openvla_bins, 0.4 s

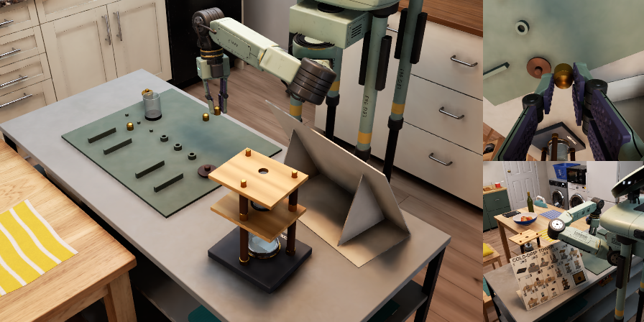R -71 -159 1669, 8 91 42, 95 -19 25, 21. Base. Camera 1828, -1 -81 -58

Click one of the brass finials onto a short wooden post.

148 149 56 128 128 128 23 128 128 128
